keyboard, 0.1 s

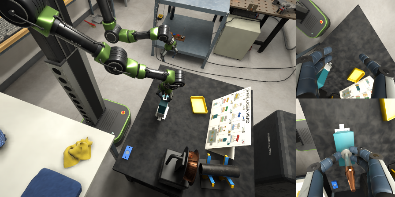R 143 867 586, 9 100 -1, 93 -9 -36, 17, tips 0 -18 143, 12 17 146, -12 16 145. L 183 801 915, 0 100 0, 92 0 39, 67, tips 0 43 145, 12 -42 146, -12 -42 146. Base. Camera 1054, 3 83 56, 100 -4 0

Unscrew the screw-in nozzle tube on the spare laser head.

R> k1 q13 x14 middle 0 -1 -1
